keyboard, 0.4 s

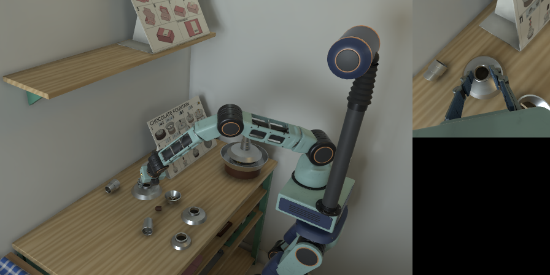R -204 1068 1414, -24 79 57, 92 1 39, 48. Base. Camera 1897, 3 50 87, 100 -6 0

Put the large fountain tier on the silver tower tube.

> d9 r38 w4 e2 x11
